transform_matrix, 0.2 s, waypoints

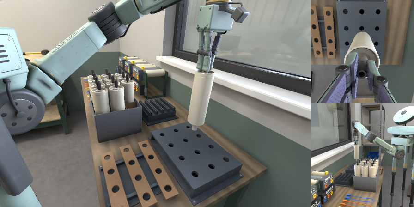R 475 -463 321, 0 -1 -100, 64 -77 1, 13. Base. Camera -2 -407 403, 88 18 -44, 22 -97 5
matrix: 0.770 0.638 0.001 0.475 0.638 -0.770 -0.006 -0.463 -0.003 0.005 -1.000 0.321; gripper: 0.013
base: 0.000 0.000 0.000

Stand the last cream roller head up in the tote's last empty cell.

matrix: 0.768 0.640 0.001 0.505 0.640 -0.768 -0.001 -0.370 0.000 0.002 -1.000 0.340; gripper: 0.000
base: 0.000 0.000 0.001
